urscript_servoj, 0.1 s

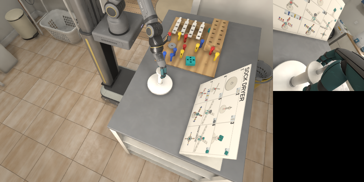R joints -3 21 -37 112 -5 17 28, 452 -264 985, -1 1 -100, 60 -80 -2, 61, tips 13 2 105, 18 76 106, 3 76 105. Torso joints 587. Base. Camera 595 -787 1717, -26 43 -87, 91 40 -7
servoj([-0.0439, 0.3742, -0.6513, 1.9556, -0.0830, 0.3004, 0.4973])
rq_move(62)
set_thumb([0.013, 0.002, 0.105])
set_index([0.018, 0.076, 0.106])
set_middle([0.003, 0.076, 0.105])
set_torso([0.587])
set_base([0.000, 0.000, 0.0000])

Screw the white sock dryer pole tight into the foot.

servoj([0.5900, 0.2991, -0.0616, 1.9592, 0.3176, 0.2591, -0.3935])
rq_move(61)
set_middle([0.003, 0.077, 0.105])
set_base([0.000, 0.000, -0.0001])
